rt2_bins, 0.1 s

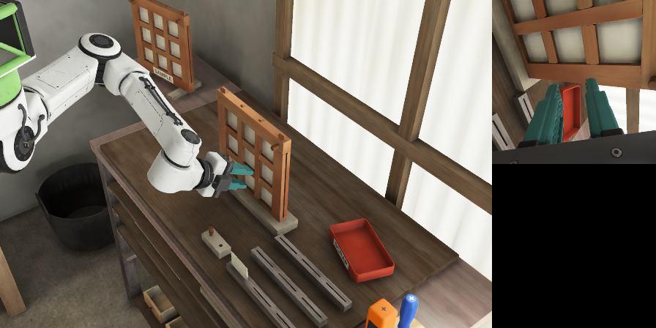R 744 -273 1067, 79 -35 -51, 47 -20 86, 28. Base. Camera -144 -819 1980, 66 40 -64, 51 -86 0

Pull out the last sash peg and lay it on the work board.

0 131 125 135 122 114 128 179 128 128 128
